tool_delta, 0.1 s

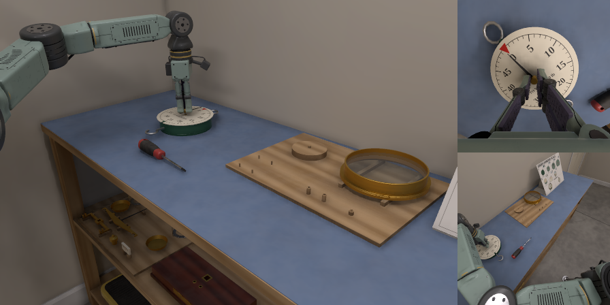R -147 377 1154, 0 100 0, -2 0 -100, 12. Base. Camera 444, -1 42 91, 100 3 0

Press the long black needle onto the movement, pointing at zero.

R500500508500500500488 B500500500
